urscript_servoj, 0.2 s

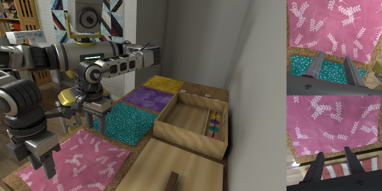R joints 117 51 -123 94 -74 78 -79, 472 -294 881, 0 0 -100, 91 42 0, 44. L joints 97 -7 -94 78 98 -87 19, 390 -116 881, 0 1 -100, -91 -42 0, 44. Torso joints 312. Base. Camera 838 -274 1241, -69 57 -44, 62 79 5
servoj([2.0412, 0.8938, -2.1528, 1.6368, -1.2898, 1.3592, -1.3779]) # right
rq_move(153) # right
servoj([1.7009, -0.1203, -1.6369, 1.3547, 1.7144, -1.5248, 0.3251]) # left
rq_move(153) # left
set_torso([0.312])
set_base([0.000, 0.000, 0.0000])

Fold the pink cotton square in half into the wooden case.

servoj([2.0419, 0.8943, -2.1525, 1.6372, -1.2890, 1.3592, -1.3788]) # right
servoj([1.7016, -0.1191, -1.6364, 1.3568, 1.7136, -1.5243, 0.3257]) # left
set_base([0.000, 0.000, -0.0001])
